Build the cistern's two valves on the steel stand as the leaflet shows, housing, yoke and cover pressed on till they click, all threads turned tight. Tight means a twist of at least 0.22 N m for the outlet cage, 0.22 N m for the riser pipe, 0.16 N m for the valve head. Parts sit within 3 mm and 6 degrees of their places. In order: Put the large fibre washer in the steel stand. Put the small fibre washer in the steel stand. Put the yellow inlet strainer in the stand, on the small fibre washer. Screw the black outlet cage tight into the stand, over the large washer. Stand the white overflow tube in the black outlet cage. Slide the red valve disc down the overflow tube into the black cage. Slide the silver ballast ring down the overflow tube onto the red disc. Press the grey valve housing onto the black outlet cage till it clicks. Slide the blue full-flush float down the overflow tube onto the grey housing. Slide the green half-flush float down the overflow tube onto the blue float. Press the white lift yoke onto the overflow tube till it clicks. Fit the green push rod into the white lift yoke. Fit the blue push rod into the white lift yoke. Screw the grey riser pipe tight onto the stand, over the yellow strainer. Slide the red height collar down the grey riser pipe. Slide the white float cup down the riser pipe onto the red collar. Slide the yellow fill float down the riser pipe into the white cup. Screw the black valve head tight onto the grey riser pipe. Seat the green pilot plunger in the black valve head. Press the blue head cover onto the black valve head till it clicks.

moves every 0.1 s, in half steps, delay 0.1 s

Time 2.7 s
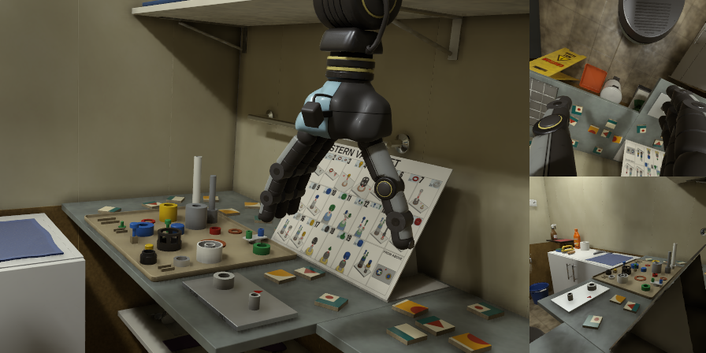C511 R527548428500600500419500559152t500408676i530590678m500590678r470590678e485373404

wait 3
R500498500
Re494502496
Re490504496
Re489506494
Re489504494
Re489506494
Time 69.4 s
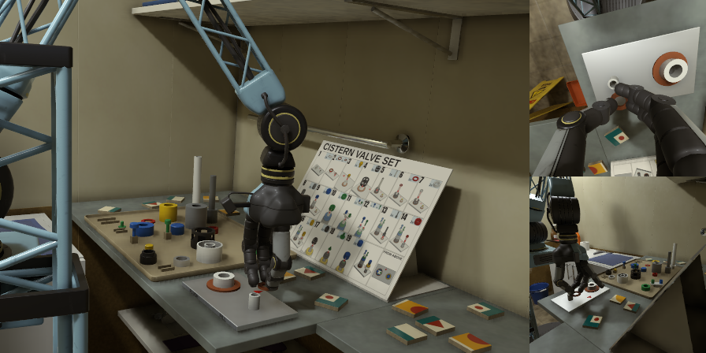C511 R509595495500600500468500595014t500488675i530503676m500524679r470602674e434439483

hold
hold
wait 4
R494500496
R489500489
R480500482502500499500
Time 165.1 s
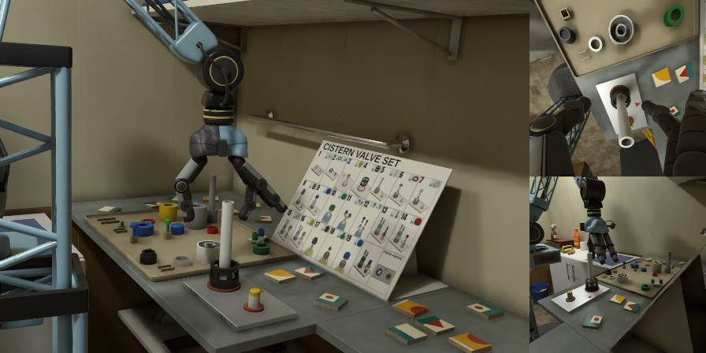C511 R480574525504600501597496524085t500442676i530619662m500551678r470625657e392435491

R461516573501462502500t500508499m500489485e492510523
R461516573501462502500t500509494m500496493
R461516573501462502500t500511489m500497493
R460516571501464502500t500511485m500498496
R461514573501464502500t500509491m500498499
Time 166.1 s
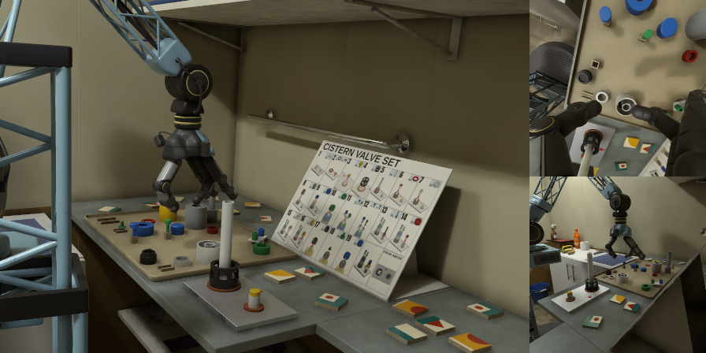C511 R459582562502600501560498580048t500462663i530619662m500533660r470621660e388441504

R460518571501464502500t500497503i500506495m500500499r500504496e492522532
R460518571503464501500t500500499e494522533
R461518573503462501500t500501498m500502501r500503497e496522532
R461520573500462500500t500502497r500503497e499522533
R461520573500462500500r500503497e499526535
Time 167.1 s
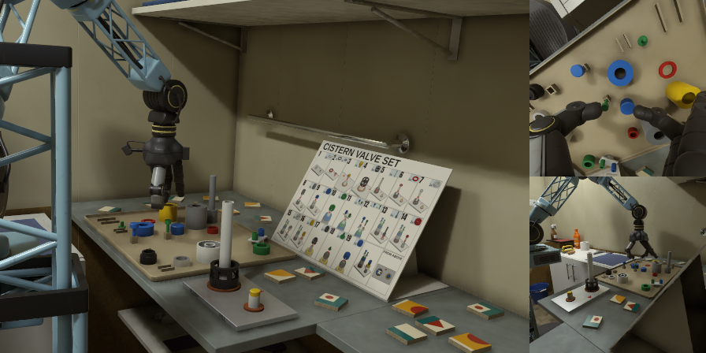C511 R440591597500600500501500600047t500464658i530624657m500534660r470618663e386454522

R465530571502462499500
R466532568503462501500
R469530565501466502500
R474528556500470500500
R480524545500476500500e497532529
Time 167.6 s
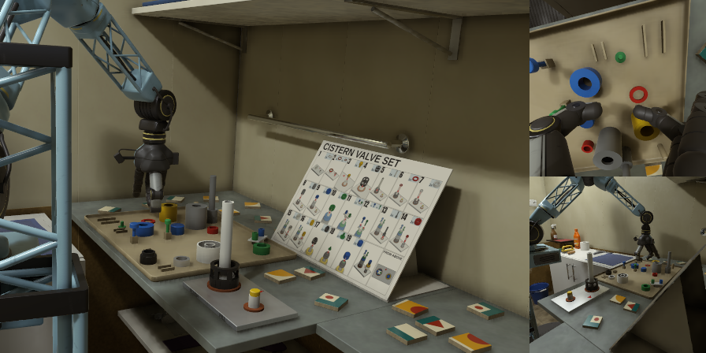C511 R429600616500600500465500594047t500464658i530624657m500534660r470619662e387464532

R482520536502482499500e496526521
R488514524503488501500e499516513
R494508516503492501500
hold
hold
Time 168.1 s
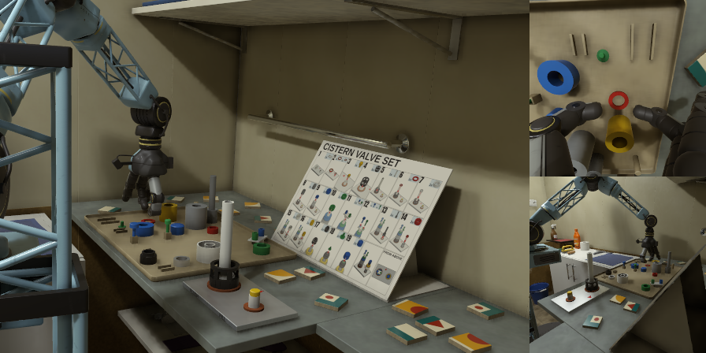C511 R426604624500600500452500588047t500464658i530624657m500534660r470619662e386470538

hold
hold
R500500500
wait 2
R500508500
R502516499
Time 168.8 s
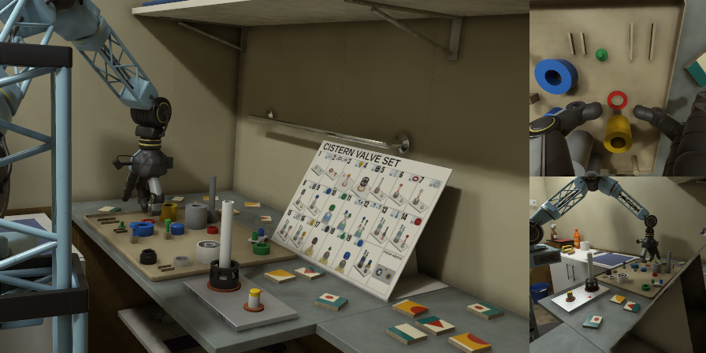C511 R426604625500600500451500587047t500464658i530624657m500534660r470619662e386470538

R502526499
R502528499
R500522500
R500514500
R500506500
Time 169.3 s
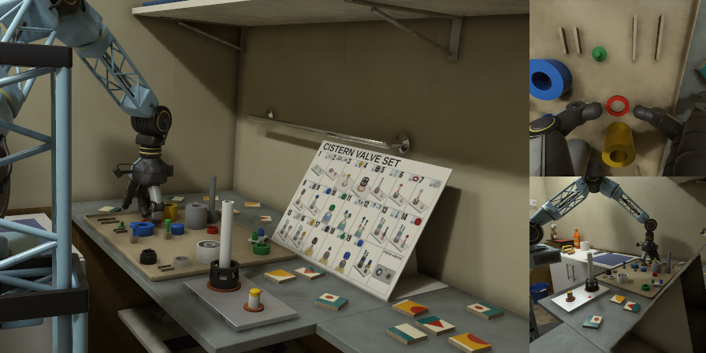C511 R426610625500600500451500587047t500464658i530624657m500534660r470619662e387472540

hold
hold
R500500500
R500502500
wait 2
Rm500498500
Rt500504500m500495500
Rt500507500m500492500
Rt500510500m500489500
Rt500511500m500495500
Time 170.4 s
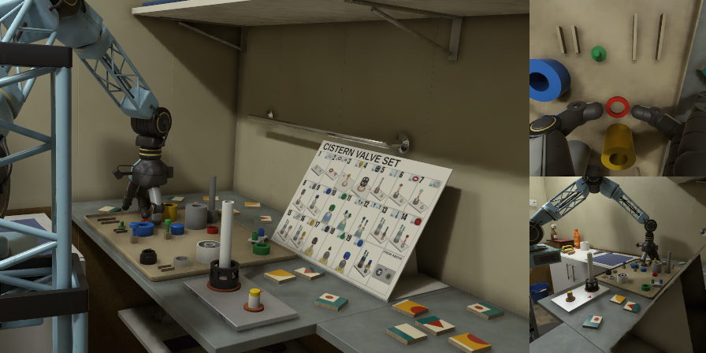C511 R426611625500600500451500587040t500466658i530624657m500530660r470619662e387473540

Rt500504500m500495500
Rt500498499m500498499
Rt500498498i500498502m500494497r500503497
Rt500500498i500493506r500499501
Rt500502499i500491508m500495499r500496503
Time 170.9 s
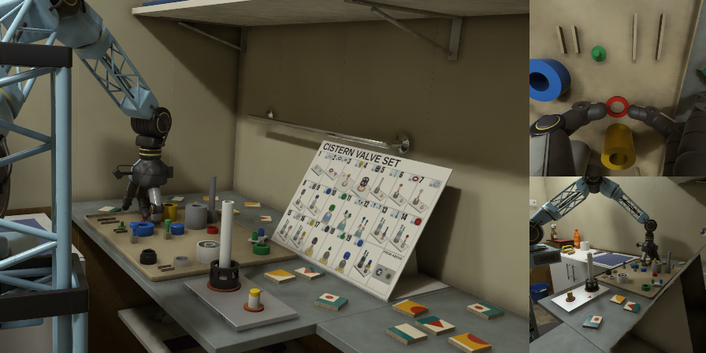C511 R426611625500600500451500587030t500471658i530624657m500524660r470619662e387473540

Rt500503499i500491507r500496503
Ri500493505r500496503
Rt500504499i500496503m500496499r500494504
Ri500498501
R501498497m500495498
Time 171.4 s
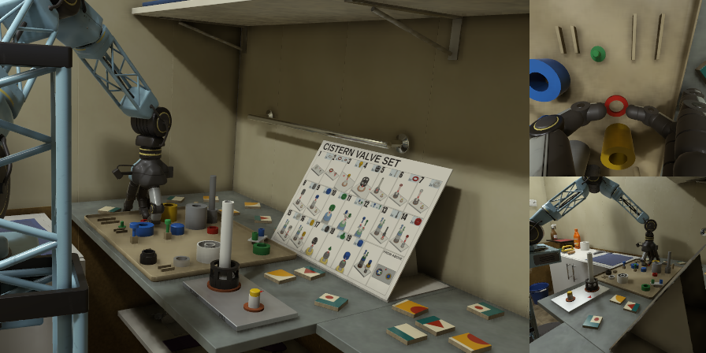C511 R426611625499600501451499587029t500471658i530612667m500523660r470613666e387473540

R501494497t500504499r500494504
R502488499r500494504
R500484500i500502498r500495503
R501476497
R504468494
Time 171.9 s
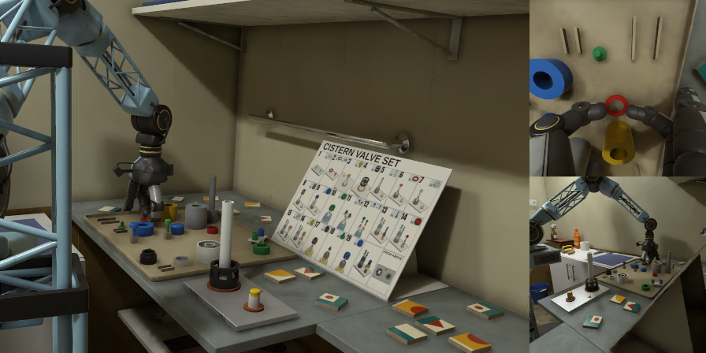C511 R426609625499600501451499587028t500471658i530606671m500523660r470607671e387472539

R513458479r500497501
R526452459
R538450436497498499500r500497501
R550454418r500497502
R556458412498498501500e520446444
